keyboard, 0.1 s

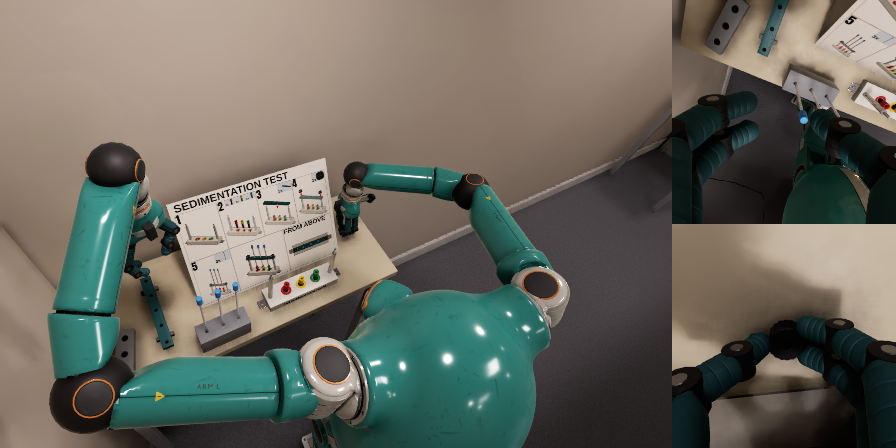R 168 1019 770, 0 100 0, 42 0 -91, 17, tips 0 -17 145, 12 16 146, -12 17 147. L -246 689 410, 1 100 -1, 64 0 77, 36, tips 0 27 146, 12 -26 146, -12 -26 147. Base. Camera 1888, 11 79 60, 99 -14 0

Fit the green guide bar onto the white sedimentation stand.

R> x15 L> a18 f12 w11 e2
